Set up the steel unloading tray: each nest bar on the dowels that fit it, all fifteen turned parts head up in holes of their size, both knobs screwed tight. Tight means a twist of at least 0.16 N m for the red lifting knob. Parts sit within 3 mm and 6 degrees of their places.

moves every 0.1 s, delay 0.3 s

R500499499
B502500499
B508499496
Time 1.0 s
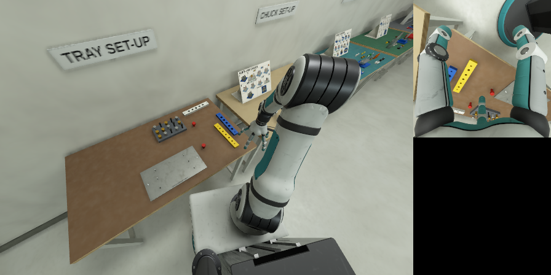C554 R575678381500600500402500481158t500410647i585472647m553573647r447573647l415472647e554541314 E489554

B516498493
B525497490
B532496486
B538495483
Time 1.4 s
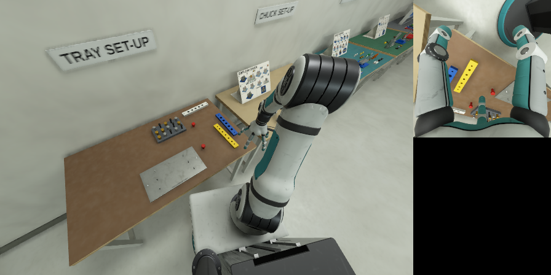C554 R575677381500600500402500481158t500410647i585472647m553573647r447573647l415472647e554541314 E489554

B543494481
B547494479
B549493478
B550493477
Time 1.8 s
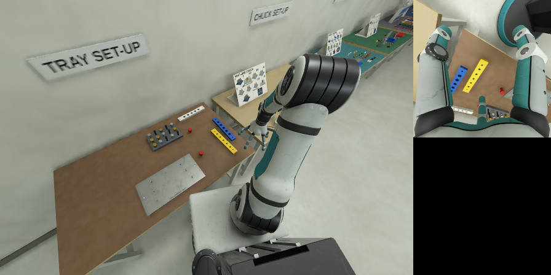C554 R575677381500600500402500481158t500410647i585472647m553573647r447573647l415472647e554541314 E489554

B551493477
B550494478
B546494480
B542494481
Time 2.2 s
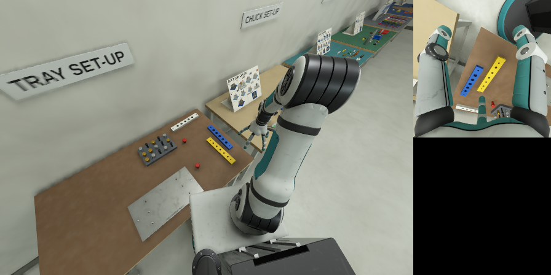C554 R575678381500600500402500481158t500410647i585472647m553573647r447573647l415472647e554541311 E489554

B537495483
R501499498 B531496486
B524497490
B516498493
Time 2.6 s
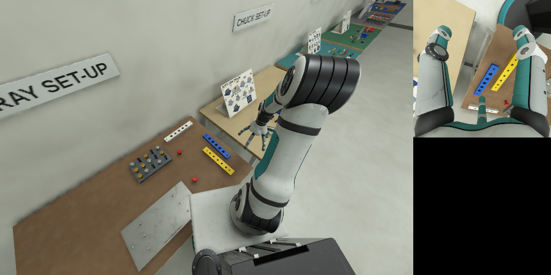C554 R575678380500600500402500481158t500410647i585472647m553573647r447573647l415472647e554541313 E489554

B507500496
hold
hold
hold
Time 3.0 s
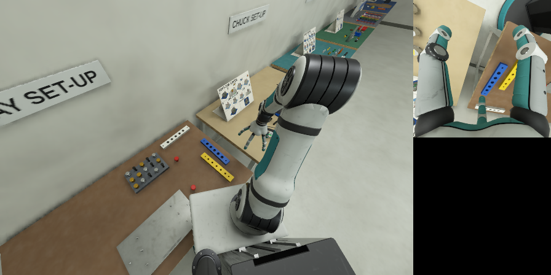C554 R575678380500600500402500481158t500410647i585472647m553573647r447573647l415472647e554541312 E489554

hold
hold
hold
hold
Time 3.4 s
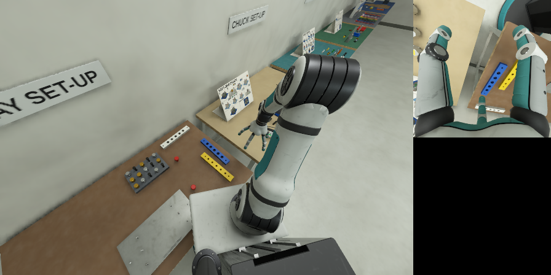C554 R575678381500600500402500481158t500410647i585472647m553573647r447573647l415472647e554541314 E489554

R500500499
R500506499e500507500
R500514499e500515500
R500520498e500520500
R501520499e500521500
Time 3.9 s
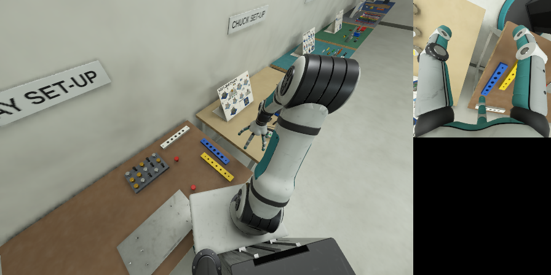C554 R575678381500600500402500481158t500410647i585472647m553573647r447573647l415472647e554541314 E489554

R501516499e500518499
R500508499e499510498
R500501499
hold
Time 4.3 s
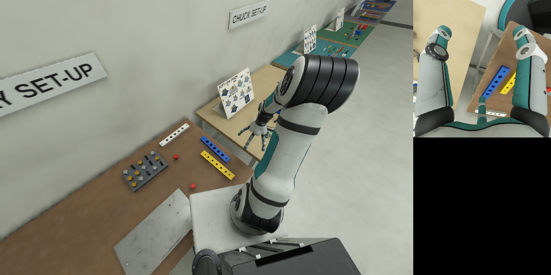C554 R575678381500600500402500481158t500410647i585472647m553573647r447573647l415472647e554541314 E489554

hold
hold
E501500
E515506
E542517
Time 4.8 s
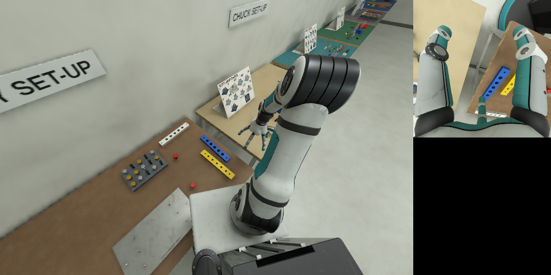C554 R575678381500600500402500481158t500410647i585472647m553573647r447573647l415472647e554541314 E489554

E573530
E594539
E594539
E572530
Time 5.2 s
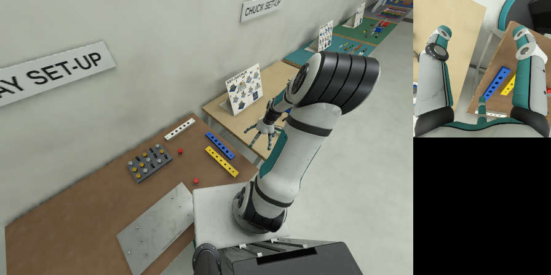C556 R589677373500600500400500491158t500410647i585472647m553573647r447573647l415472647e561540309 E494556

hold
hold
hold
hold
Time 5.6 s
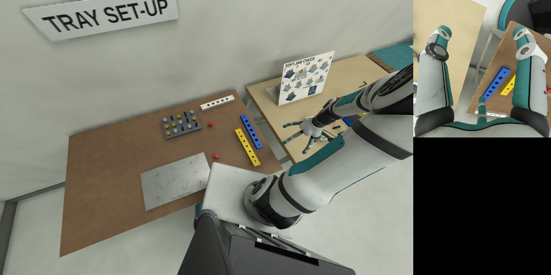C565 R634675333500600500404500529158t500410647i585472647m553573647r447573647l415472647e584538284 E516565

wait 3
Ri502500499l498500499
Ri509497496l491497496
Ri513496493l487496493
Ri516495490l484495490
Ri513496492l487496492
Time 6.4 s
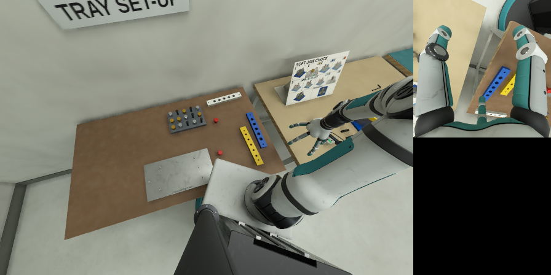C566 R636675330500600500405500531158t500410647i587472646m553573647r447573647l413472646e585538282 E518566

Ri512496491l488496491
Ri509497493l491497493
Ri507497494l493497494
hold
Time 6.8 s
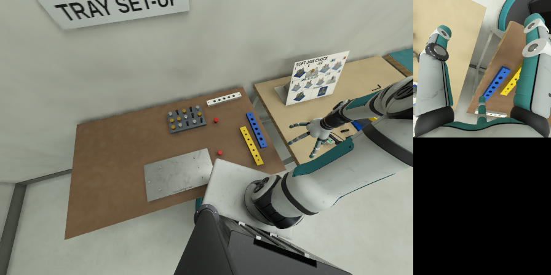C566 R636675330500600500405500531158t500410647i602467637m553573647r447573647l398467637e585538282 E518566

R491497499500499500500t500503500i502499498m498497500r502497500l498499498
R477494501500496500500t500507500m496494500r504494500
R463492503500493500500t500510500m494493500r506493500
R453494503500490500500t500510500m494492500r506492500
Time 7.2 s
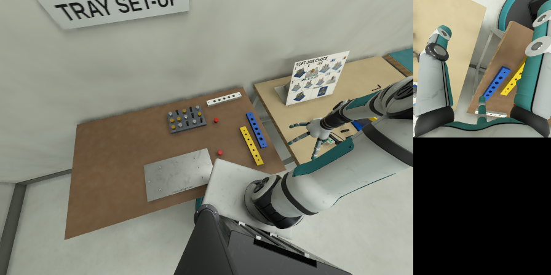C566 R636675330500600500405500531158t500410647i612463629m553573647r447573647l388463629e585538282 E518566

R449497504500489500500t500509500m494492500r506492500
R449499504500488500500t500507500m494492500r506492500
R449500504500488501500t500505500m494491500r506491500
R449501504500488501500t500505500m494491500r506491500
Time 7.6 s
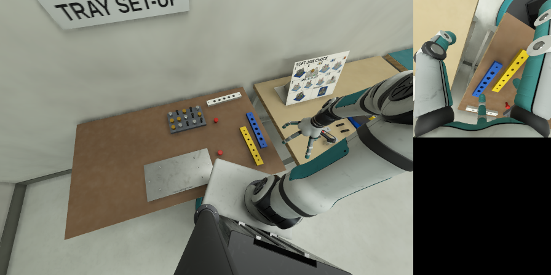C566 R621673331500600500402500521142t500421647i613463629m546564647r453564647l387463629e577535279 E518566

R450507504501489501500t500506500m494491500r506491500
R452514503501489501500t500507500m494491500r506491500
R458524503500488501500t500508500m493491500r507491500
R465534503500488501500t500508500m493491500r507491500
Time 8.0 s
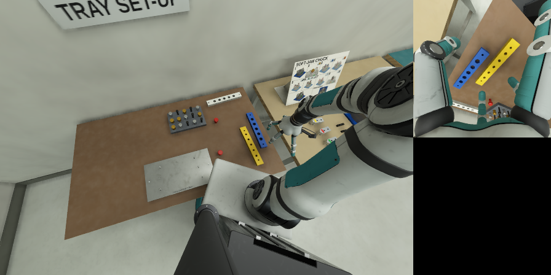C566 R596673334501600500400501501117t500430647i613463629m538552647r462552647l387463629e566532277 E518566

R474542502500489501500t500508500m493491500r507491500
R483546501501489501500t500508500m493491500r507491500
R490545500501490501500t500509500m497496500r503496500
R496540499501492501500t500509500m497496500r503496500
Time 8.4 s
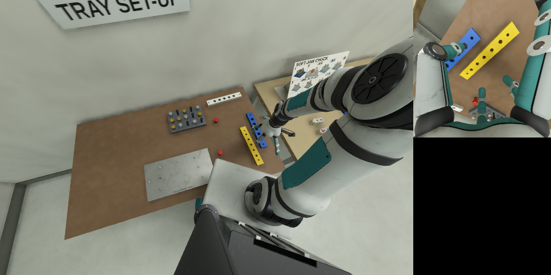C566 R581683336501600499401501486096t500439647i613463629m531543647r469543647l387463629e564534284 E518566

R499527499500495500500t500510500
R500511499t500506500
R500501499501500500500
Rt500503500
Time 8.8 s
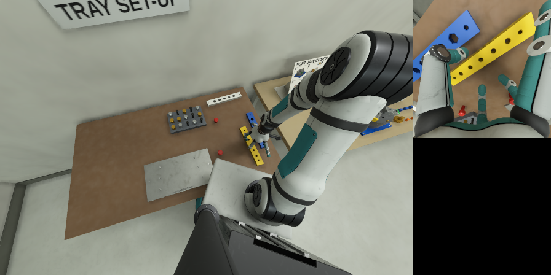C566 R575704336500600499404500470074t500451647i613463629m525535647r475535647l387463629e567545304 E518566

hold
R501506499
R501517499
R501523499
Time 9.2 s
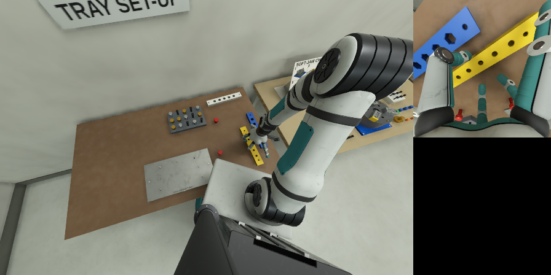C566 R575705336500600500405500470069t500457647i613463629m524534647r476534647l387463629e567546305 E518566

R501523500
R500517499t500505500m497496500r503496500
R500508498t500506500m497495500r503495500
Rt500506500m496495500r503495500
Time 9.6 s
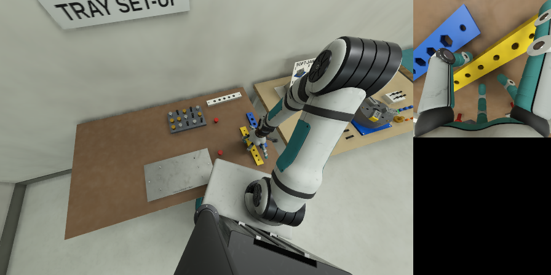C566 R575713336500600500405500470068t500458647i613463629m524534647r476534647l387463629e569552312 E518566

R501500499t500506500m496495500r504495500
Rt500506500m496495500r504495500
R500501499t500506500m496495500r504495500
Rt500506499m499499499r502497499
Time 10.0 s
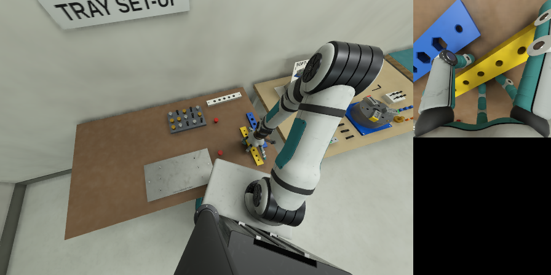C566 R575716336500600500405500470057t500464647i613463629m522530647r478530647l387463629e570554314 E518566

R501501499t500506498m497495498r503496498
R501500499t500515493i496502504m493488494r507489494l504502504
Rt500523488i494502505m488481490r512482490l506502505
Rt500525486i494502505m487480489r513480489l506502505
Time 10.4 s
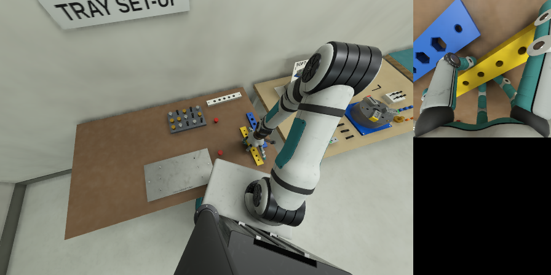C566 R575717336500600500405500470047t500469647i613463629m518526647r482526647l387463629e570555315 E518566

R500498499t500525486i494502505l506502505
R500491498500501500500i494502505m488480489l506502505
R498480498500502500500i494502504m489480489r510480490l506502504
R489473496500506500500i494502504l506502504
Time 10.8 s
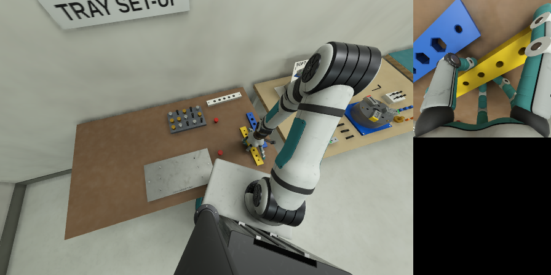C566 R575717336500600500405500470043t500471646i608465633m516525646r484525646l392465633e570555315 E518566

R475469493500512500500i494502504m490480489l506502504
R463473490500517500500i493502504r509480490l507502504
R456481488500518501500i493502504l507502504
R454489487500518501500i493503504m491479489l507503504
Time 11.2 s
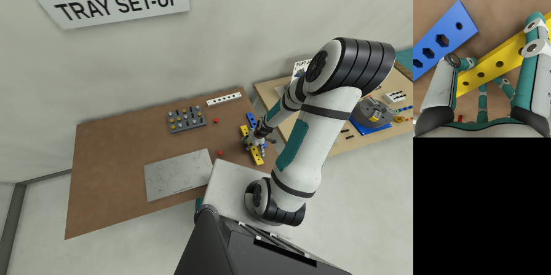C566 R571709335500600500403500477042t500471646i600467639m516525646r484525646l400467639e564546307 E518566

R453493488500518501500
R452496487500518501500i495503503l505503503
R452498487500518500500
R452499487500518500500r508479489
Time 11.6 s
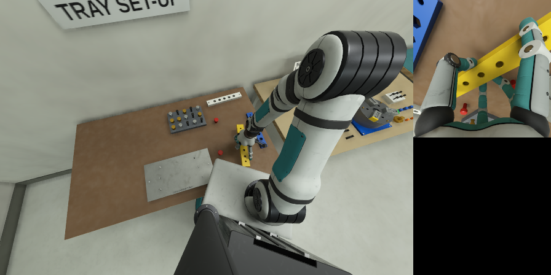C566 R555702331500600500400500500042t500471646i594468642m516525646r484525646l406468642e555542301 E518566

R451499487500518501500
R451499487500518501500
R452498487500518501500
R452498487500518501500m492478489
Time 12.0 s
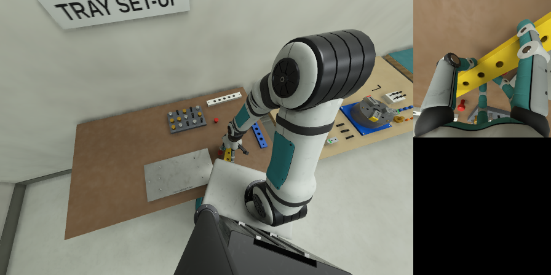C566 R531701325501600500405501531042t500471646i592469644m516525646r484525646l408469644e539541297 E518566

R452499487500518501500r507478489
R451499487500518501500
R451499487500518501500
R452499487500518501500
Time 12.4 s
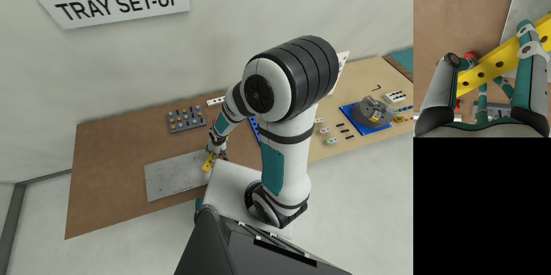C566 R513701321501600500415501552042t500471646i592469644m516525646r484525646l408469644e530542294 E518566

R452499488500518501500
R451499488500517501500t500525486m493477489r506478490
R451500488500517501500
R451501488500518501500
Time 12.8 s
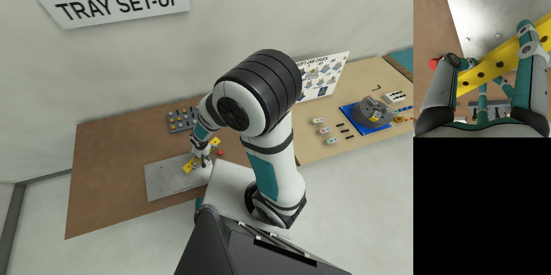C566 R492701316501600500432501573042t500471646i592469644m516525646r484525646l408468644e519544289 E518566

R452503488499518501500
R458506489499516501500
R468510491500512501500
R480509494500507501500m494477490r505478490
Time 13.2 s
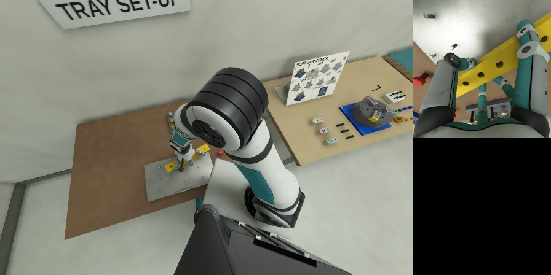C566 R471702311501600501454500589042t500471646i592469644m516525646r484525646l408468644e508548284 E518566

R492504498500503501500
hold
hold
hold
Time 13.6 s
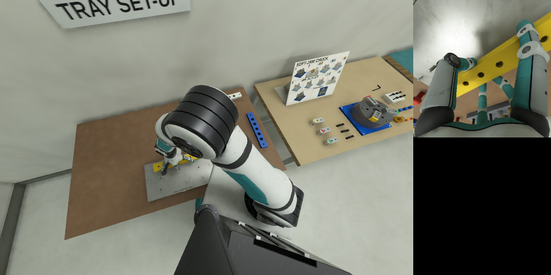C566 R456706307501600500471500596042t500471646i592469644m516525646r484525646l408468644e500554283 E518566

hold
hold
hold
R502497500m495477489r504477490
hold
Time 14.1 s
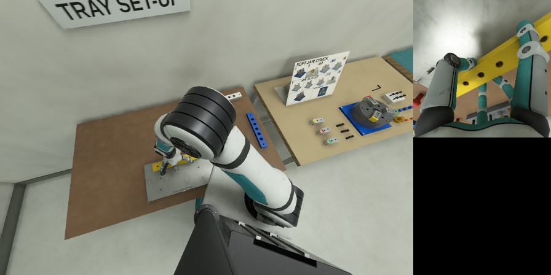C566 R456706307500600500472500596042t500471646i592469644m516525646r484525646l408468644e500554283 E518566

R501498499
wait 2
R501501501
R501503502
R501503502m496477490r503477491
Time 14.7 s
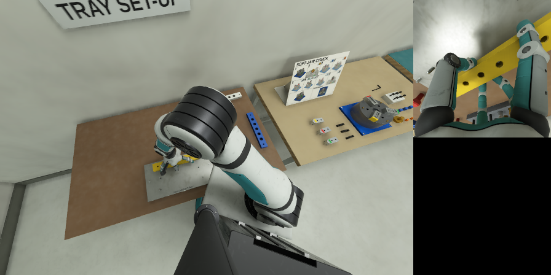C566 R456706307500600500472500596043t500471646i592469644m516525646r484524646l408468644e500554283 E518566

R501503501
R501504500
R501504500
R501503500
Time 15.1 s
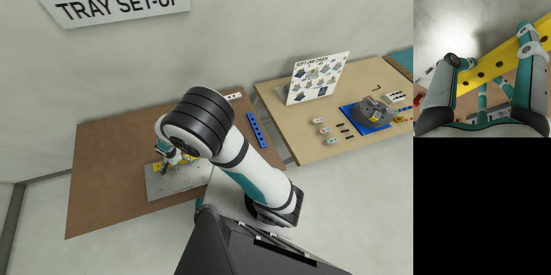C566 R456707308500600500472500596043t500471646i592469644m516525646r483524646l408468644e499555284 E518566

R501503499
R501504499
R501504499
R501504499m497477490
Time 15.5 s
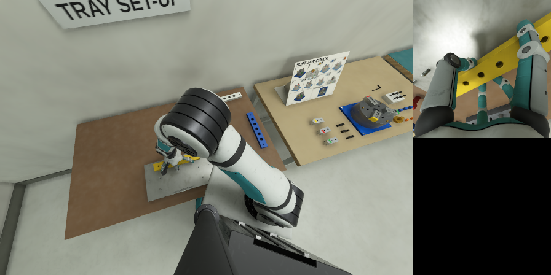C566 R456710308500600500472500596043t500471646i591469644m516525646r483524647l408468644e498557285 E518566

R501504499
R501503500
R502503500
R501503499t500524487m496478490r504479490l502502501
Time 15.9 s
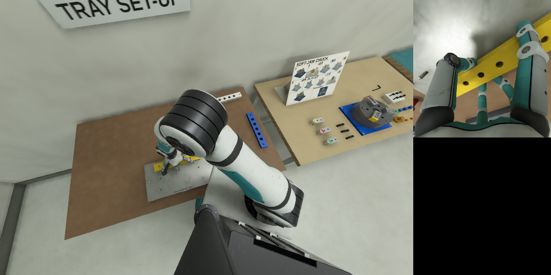C566 R456712308500600500472500596043t500471646i591469644m516525646r483525647l408468644e497558285 E518566

R501504499t500512495i499501500m497490497r503491497l501501501
Rt500499500i500501500m500499500r500500501l499500500
Ri501500500m501500500r499500500l500501500
Ri501500500m501500500r499500500l501501500
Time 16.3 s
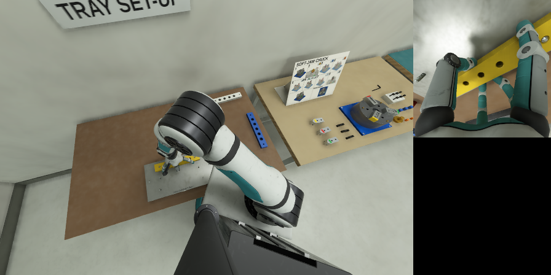C566 R456714308500600500472500596043t500471646i591469644m516525646r483525647l409468644e495560286 E518566

Rt500500499m501500499r499500499
R501500500t500499499i499501500m501500499r498500499
Rt500496500m503503500r496503500
Rt500496500m504503500r496503500
Rt500498500m503502500
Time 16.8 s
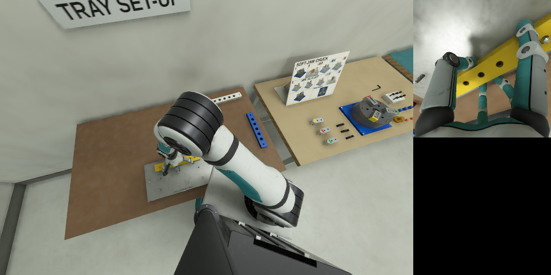C566 R456715308500600500472500596047t500469646i592468644m517527647r483527647l409468644e495560286 E518566

Ri499501501m501501500r500501500l500501501
hold
R501500500m499500500
Ri500501501r500499500
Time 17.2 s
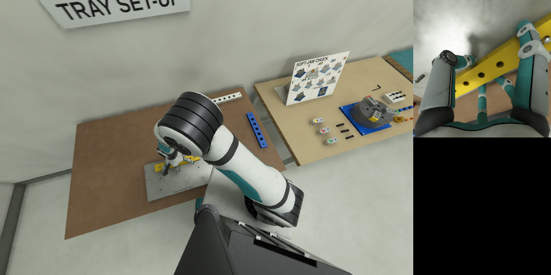C566 R456715308500600500472500596055t500465646i591468644m520530647r479530647l408468644e495560286 E518566

R501501500l500501500
Rl499501500
hold
Ri499502500
Rl501502500
Ri501501499m501500500r500501500
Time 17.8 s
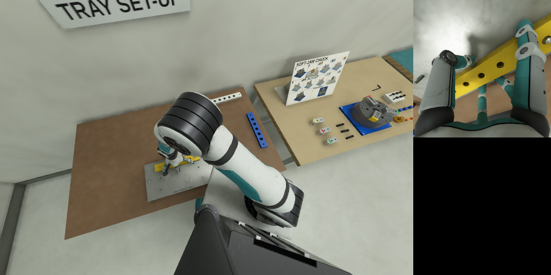C566 R456715308500600500472500596054t500465646i592468644m520530646r480529647l407467644e495561286 E518566

R502490500500501500500t500496500i511499494m503503500r497504500l493501496
R505476502t500493501i512499493m505505500r495507500l483498489
R517471507500506501500i520495485r496505500
R534476514500512500500i514496489r498502500l488496490
R545484519500516500500t500499500i508497493l493497494
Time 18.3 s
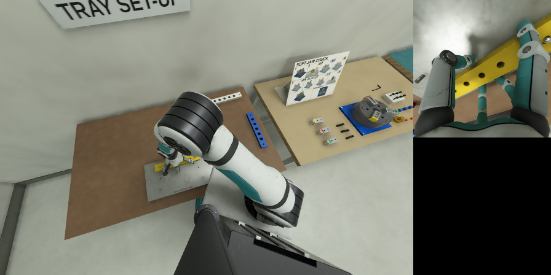C566 R456714308500600500473500596056t500464646i594469643m521530646r479530647l407469643e496559286 E518566

R548491521500517500500i503498498l495497496
R549495522500517500500
R550497522500517499500
R550498521500517499500
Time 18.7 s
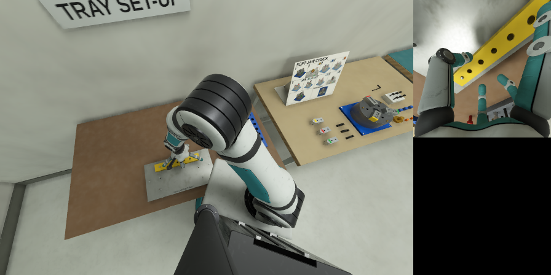C566 R468704313499600500488500599068t500458647i612464630m524534647r475535647l390465631e507550287 E518566

R549499521500516499500
R550500521500516499500
R550500521501517500500
R549500521501517500500
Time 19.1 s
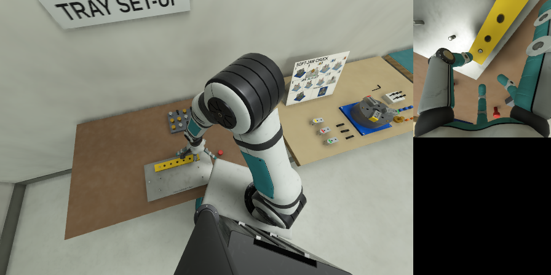C566 R490703323499600500513500599068t500458647i613463629m525535647r475535647l387463629e518546293 E518566

R549499521500517499500
R549499521500517499500
R549499521501516499500
R550499521501516499500
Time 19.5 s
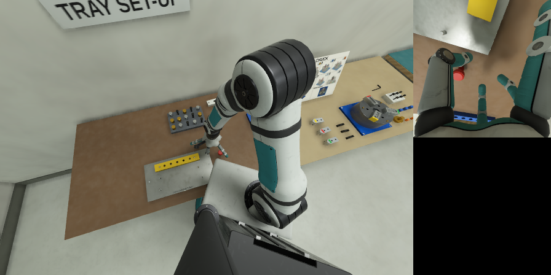C566 R511703332499600500538501593068t500458647i613463629m525535647r475535647l387463629e529545299 E518566

R550499521500517499500
R549500521500517499500
R549500522500516499500
R549499521500517499500
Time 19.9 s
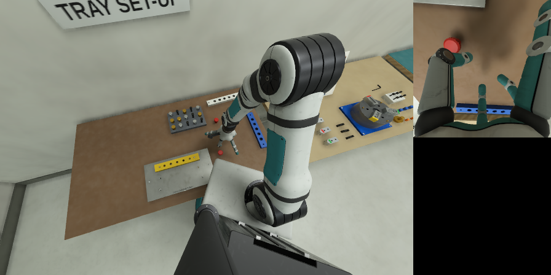C566 R535703342499600500562501578068t500458647i613463629m525535647r475535647l387463629e545546306 E518566

R549499521501517499500
R549499521501516499500
R550500521500516499500
R550500521500517499500
